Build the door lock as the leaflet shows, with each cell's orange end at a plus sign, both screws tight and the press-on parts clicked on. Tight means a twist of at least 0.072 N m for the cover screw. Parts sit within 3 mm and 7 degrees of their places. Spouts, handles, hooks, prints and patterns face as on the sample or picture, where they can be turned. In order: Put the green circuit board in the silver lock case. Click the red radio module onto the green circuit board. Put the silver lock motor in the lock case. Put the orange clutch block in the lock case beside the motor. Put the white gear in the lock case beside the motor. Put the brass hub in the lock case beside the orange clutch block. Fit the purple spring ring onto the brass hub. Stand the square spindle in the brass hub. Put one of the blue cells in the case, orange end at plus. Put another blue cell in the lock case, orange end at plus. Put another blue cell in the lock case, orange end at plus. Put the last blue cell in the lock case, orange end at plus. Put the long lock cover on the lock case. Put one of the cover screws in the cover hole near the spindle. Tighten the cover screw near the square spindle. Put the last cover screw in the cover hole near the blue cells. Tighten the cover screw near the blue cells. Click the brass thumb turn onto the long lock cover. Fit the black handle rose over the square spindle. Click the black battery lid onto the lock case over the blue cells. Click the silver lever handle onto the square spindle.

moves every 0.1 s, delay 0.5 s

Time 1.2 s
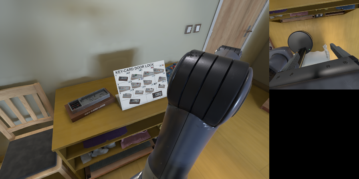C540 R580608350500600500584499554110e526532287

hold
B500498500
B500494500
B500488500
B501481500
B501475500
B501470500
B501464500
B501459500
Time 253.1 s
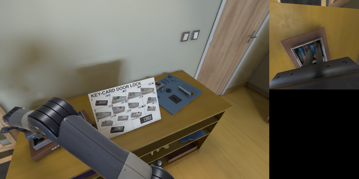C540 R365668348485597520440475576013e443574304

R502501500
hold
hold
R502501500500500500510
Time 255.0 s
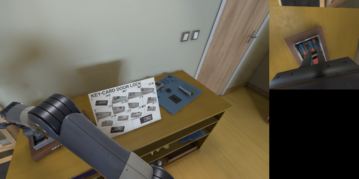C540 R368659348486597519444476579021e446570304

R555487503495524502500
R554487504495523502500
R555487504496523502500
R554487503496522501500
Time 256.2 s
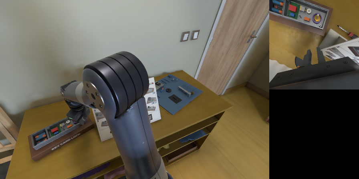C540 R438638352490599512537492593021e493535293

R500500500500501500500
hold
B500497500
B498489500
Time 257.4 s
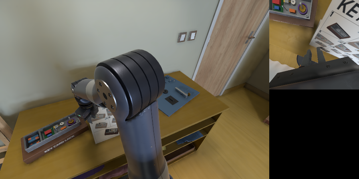C540 R444637353491599512542493590021e497534292

B490443500
B491450500
B493460500
B495469500
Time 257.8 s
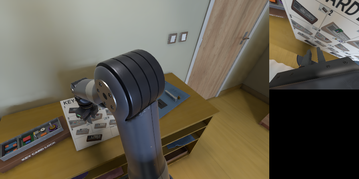C540 R443637352491599512542493591021e496534292

B497480500
hold
hold
hold
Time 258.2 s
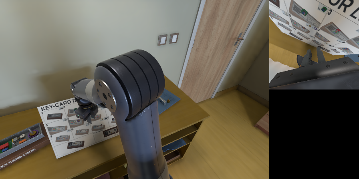C540 R443637352491599512542493591021e494534291

hold
hold
R508500503500502500510
R517500507499504500500
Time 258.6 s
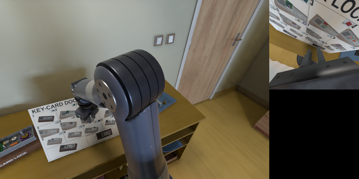C540 R443637352491599512542493591021e496534292

R529499513499508501500
R538499517498512501500
R544500519497515501500
R547500521498517500500
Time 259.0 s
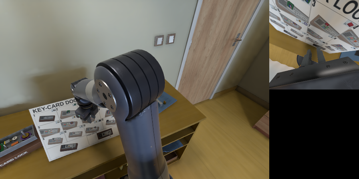C540 R444637353491599512542493590022e496534292

R548500521498518500500
R548500521497520501500
R548501523497521500500
R546502525497522500500
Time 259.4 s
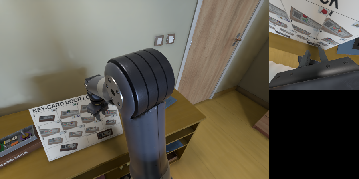C540 R460637360491599510557497582031e502533292

R542505529497522500500
R537508535497523500500
R528513541498523499500
R519517544498523499500
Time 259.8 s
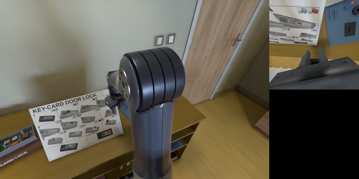C540 R481637369493599508579500561031e506534296

R509520546498523499500
R502522547498523499500
R498523548498522499500
R496523547498521499500
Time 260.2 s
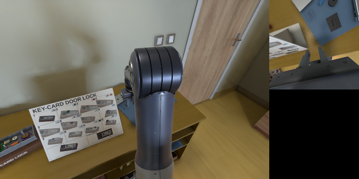C540 R496640381494600506594503535031e508536304

R495523546499520499500
R495524547499519499500
R496525545499518499500
R496526543500516499500
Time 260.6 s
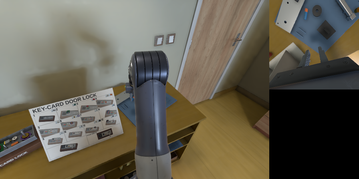C540 R500651404497600503600503496031e508550329

R497526534500513500500
R497527525500510500500
R499522513501505500500
R499515503501502500500
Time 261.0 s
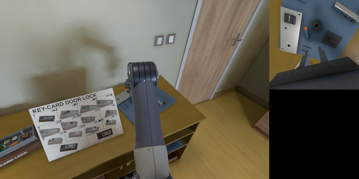C540 R498662425499600500594501467031e506570347

R500507499
hold
hold
hold
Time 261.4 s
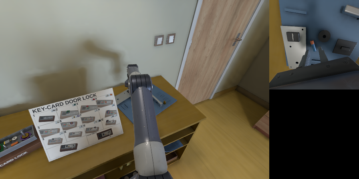C540 R497673436500600499588500453031e505587356

hold
hold
hold
R499499499
hold
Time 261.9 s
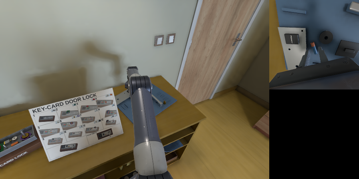C540 R497675436500600500588500453031e505588356

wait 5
R500502499
R501506499
R501507499
R501506499
R500506499
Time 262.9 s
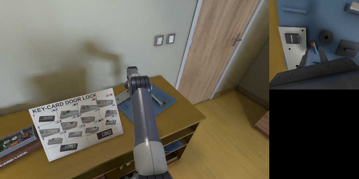C540 R497675436500600500588500453031e505588356

R500507499
R500506500
R500506500
R500503499
